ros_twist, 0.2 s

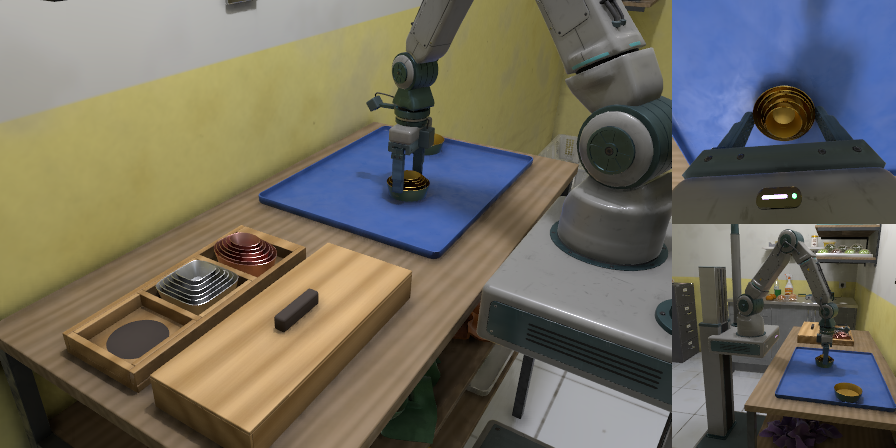R 473 -134 43, 0 0 -100, 9 -100 0, 88. Base. Camera -45 866 540, 50 -72 -48, -82 -57 0

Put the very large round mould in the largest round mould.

twist: {linear: {x: 0.001, y: 0.000, z: 0.087}, angular: {x: 0.00, y: 0.00, z: 0.00}}
gripper: {position: 0.082}
cmd_vel: {linear: {x: 0.000, y: 0.000}, angular: {z: 0.00}}
